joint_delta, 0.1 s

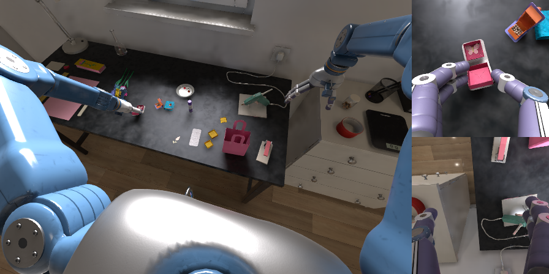R joints 126 0 67 0 -59 -90, 659 -225 995, 0 0 -100, 0 100 0, 126, tips 0 -75 146, 12 74 147, -12 74 147. L joints 118 54 85 24 -7 13, 560 522 795, 47 -4 -88, -1 -100 4, 32, tips 0 24 145, 12 -24 146, -12 -25 147. Torso joints 747. Camera 143 19 1492, 47 14 -87, 28 -96 -1

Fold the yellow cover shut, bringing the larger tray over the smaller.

R499500498500499500500 L483462448253406787497t500499500i500500501m500502499
